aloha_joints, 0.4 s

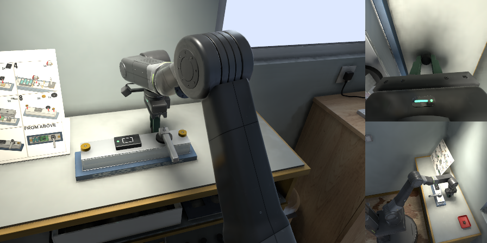R joints -13 47 59 0 74 -78, 675 72 29, 0 0 -100, 100 1 0, 25. Torso joints 333. Base. Camera -51 255 587, 76 -29 -58, -31 -95 7
[-0.224, 0.824, 1.030, -0.003, 1.287, -1.359, 0.22, 0.333, 0.000, 0.000, 0.000]

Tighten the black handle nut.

[-0.236, 0.708, 1.079, -0.003, 1.352, -1.782, 0.00, 0.333, 0.000, 0.000, 0.000]
